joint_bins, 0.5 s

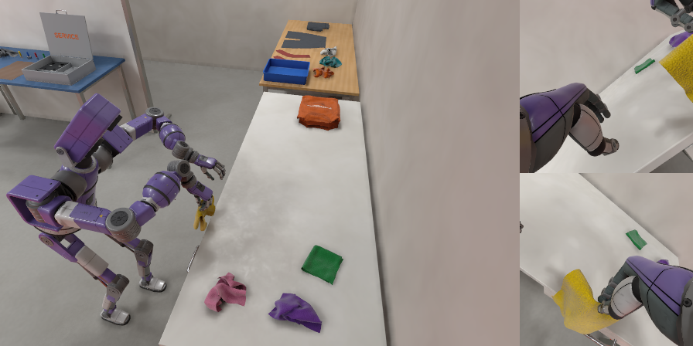R joints 118 6 -79 85 -119 92 -110, 541 96 967, -17 -2 -99, 98 10 -17, 0, tips 14 36 125, 21 49 125, 8 52 126, -13 47 122. L joints 69 84 -51 130 21 -49 68, 524 317 933, 42 6 -91, -91 3 -42, 40, tips 15 -20 124, 21 -75 125, 4 -74 125, -12 -75 122. Torso joints 372. Base. Camera 987 -740 1956, -17 74 -66, 97 24 2

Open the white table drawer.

128 127 128 126 128 128 127 0 128 128 128 128 128 128 128 128 128 128 128 128 128 128 128 127 128 129 127 107 128 128 128 128 128 128 128 128 128 128 128 128 128 67 97 138
